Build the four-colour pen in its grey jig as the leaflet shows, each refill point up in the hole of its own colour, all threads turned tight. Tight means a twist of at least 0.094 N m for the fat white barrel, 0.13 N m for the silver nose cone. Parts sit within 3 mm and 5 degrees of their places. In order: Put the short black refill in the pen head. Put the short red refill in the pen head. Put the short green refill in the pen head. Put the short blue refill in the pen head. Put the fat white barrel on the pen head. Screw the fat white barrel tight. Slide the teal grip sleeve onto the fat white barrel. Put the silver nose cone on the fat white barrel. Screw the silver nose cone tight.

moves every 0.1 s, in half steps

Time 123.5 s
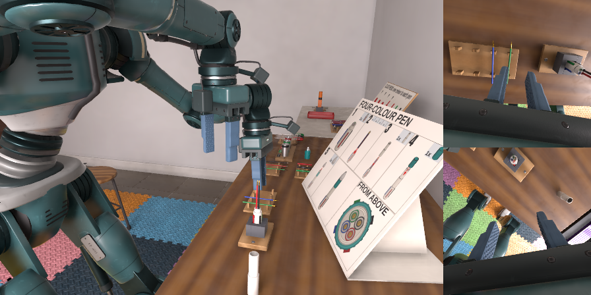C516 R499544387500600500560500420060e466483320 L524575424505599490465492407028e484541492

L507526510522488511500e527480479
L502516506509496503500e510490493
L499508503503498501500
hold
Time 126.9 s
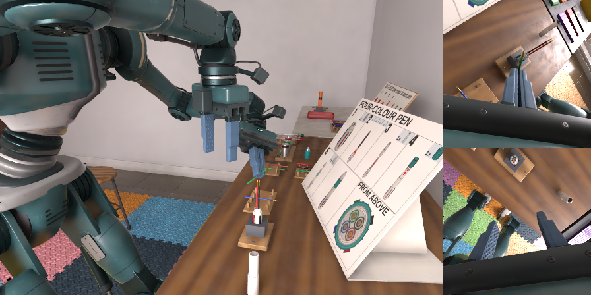C516 R499544387500600500560500420060e466483320 L522563416504557418412463470002e466540514

L490478454438522452500e441570463
L492484452440518451500e442582436
L493492451447512454500
L494500453457508462500
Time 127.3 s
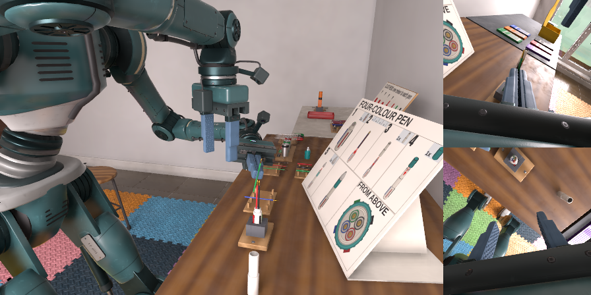C516 R499544387500600500560500420060e466483320 L521559407506514401401489493002e454556502

L496504459474504476500
L499504467489502488500
L501502477
L501502487
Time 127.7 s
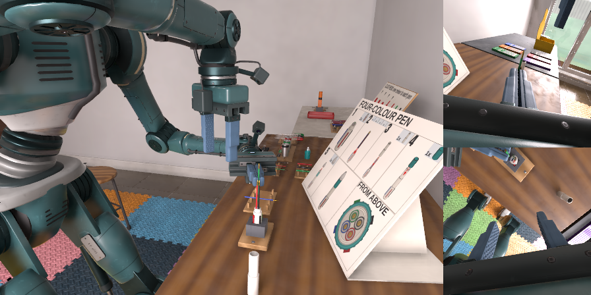C516 R499544387500600500560500420060e466483320 L521560400505501400400500495002e453561493

hold
hold
L500500500
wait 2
L501500497
L501502494
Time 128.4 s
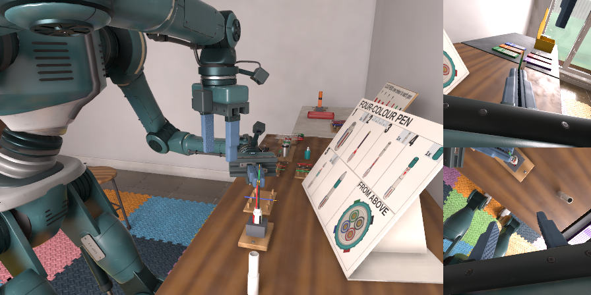C516 R499544387500600500560500420060e466483320 L521560399505502400400500495002e453561492

L501504494
L501504494
L499506496
L499510498
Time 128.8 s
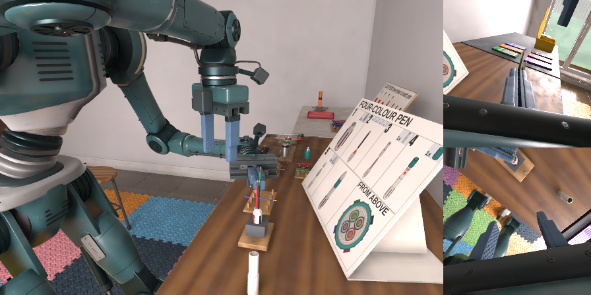C516 R499544387500600500560500420060e466483320 L521561398505502400400500495002e453562491

L500512500
L500512500
L500512500
L500512500
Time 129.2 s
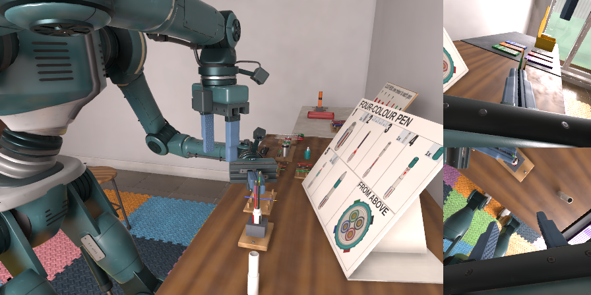C516 R499544387500600500560500420060e466483320 L521564398505502400400500495002e453562490

L500510500
L500510500
L500512500
L498510501
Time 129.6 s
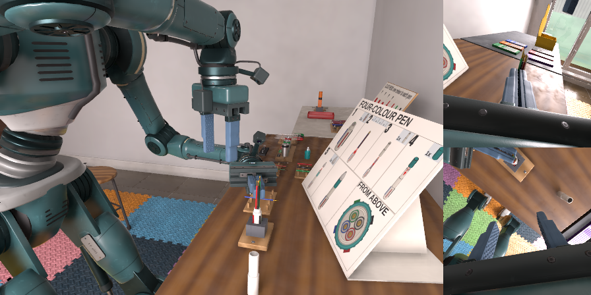C516 R499544387500600500560500420060e466483320 L521566398505502400400500495002e452563490

L498506501
L500504500
hold
hold
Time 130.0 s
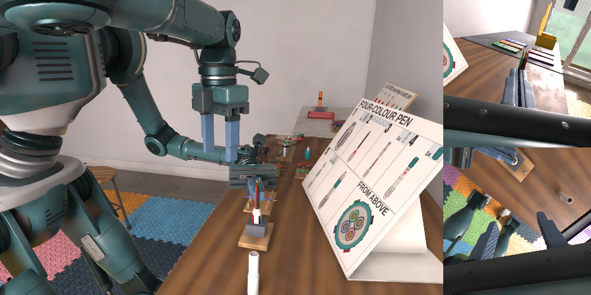C516 R499544387500600500560500420060e466483320 L521567398505502400400500495002e452563489

hold
L500500500500500500511
hold
hold
hold
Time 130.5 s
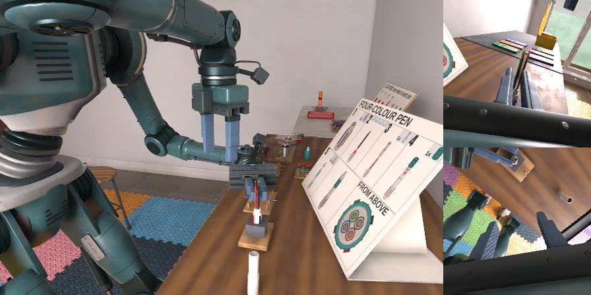C516 R499544387500600500560500420060e466483320 L521567398505502400400500495013e452563489

hold
L501500502
L500498510501500502500
L500498522505500504500
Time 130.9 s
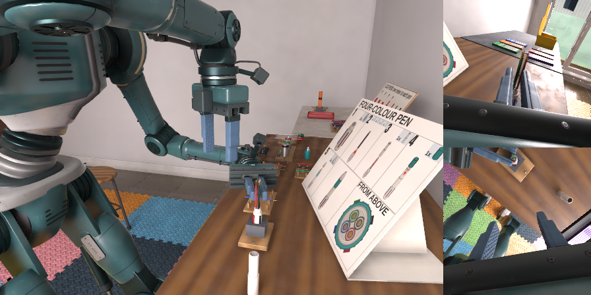C516 R499544387500600500560500420060e466483320 L521567399505502400400500495013e452562490

L501498533516498513515
L501496543531496527500
L504498548543492538500
L508498550553486546500
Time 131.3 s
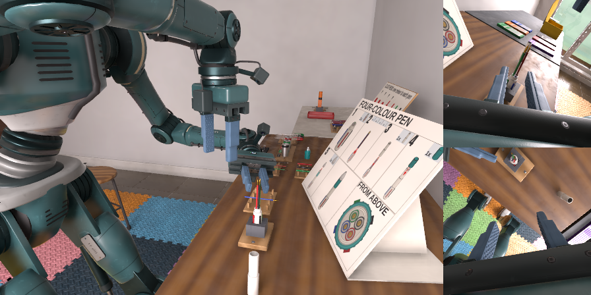C516 R499544387500600500560500420060e466483320 L521566407505524403402483490028e456554504

L508502548556480546500e553428560
L508504548558476545500e552436537
L511506548558472543500e554446519
L513506547558468538500
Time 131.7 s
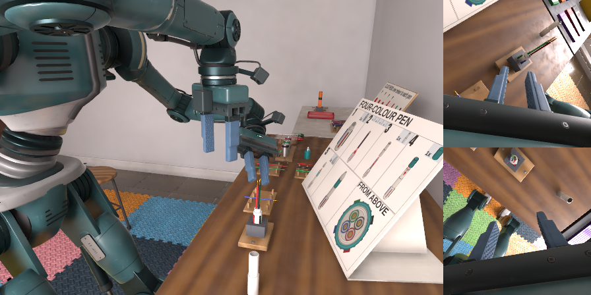C516 R499544387500600500560500420060e466483320 L523567416505560420414462466028e468540513

L512510545558462535500
L511514544559460533500
L508518540559458525500
L510520539560454520500
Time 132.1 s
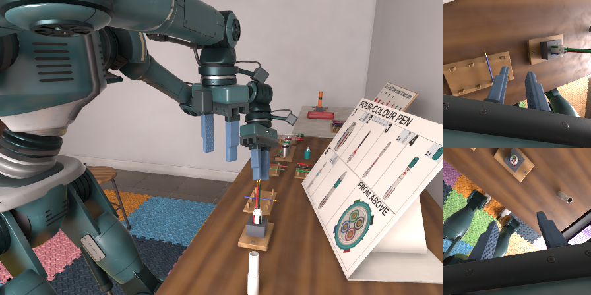C516 R499544387500600500560500420060e466483320 L525571426503592461442470424028e479534508

L508526533555456516500
L508532526550462512500
L505530518538472506500
L501522509520486501500
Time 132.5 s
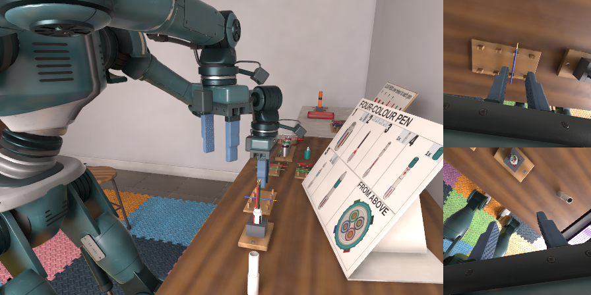C516 R499544387500600500560500420060e466483320 L527577432500600496469497405028e487535498

L499514506507494500500
hold
L500502500
hold
hold
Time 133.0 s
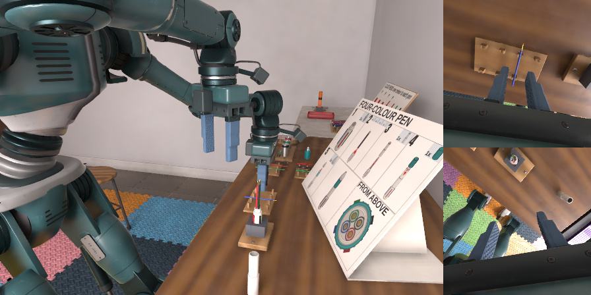C516 R499544387500600500560500420060e466483320 L527579433501600500472500404028e487535497

L499506498500500500485
L500514500
L500522500
L500528500
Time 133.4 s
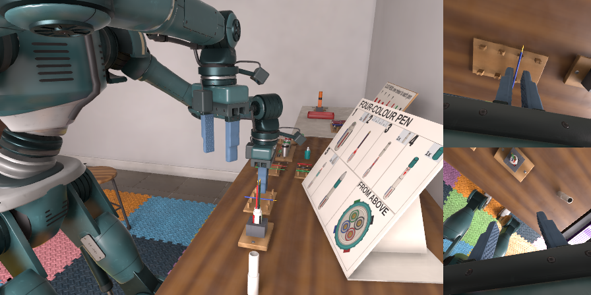C516 R499544387500600500560500420060e466483320 L527582433501600500472500404013e486536497

L499528498
L500522500
L500514500
L500510500
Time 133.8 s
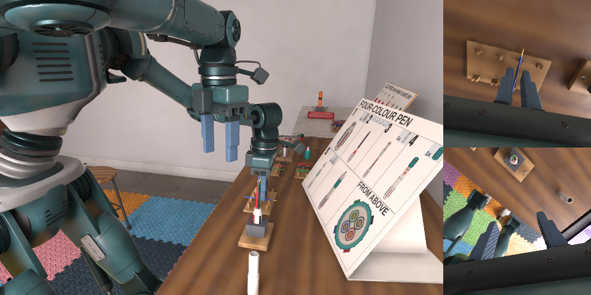C516 R499544387500600500560500420060e466483320 L527587433500600500472500404013e485538496

L500506500
L500502500501500502500
hold
L500500500500500500487
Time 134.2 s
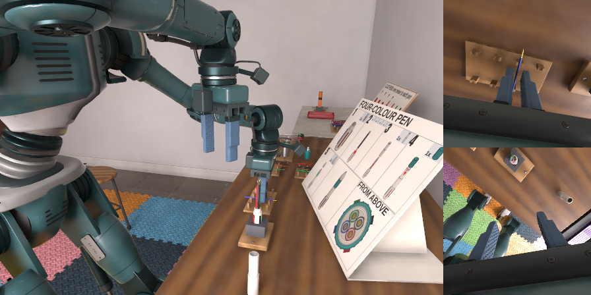C516 R499544387500600500560500420060e466483320 L527588433500600500472500404013e485538496

hold
hold
hold
hold
hold
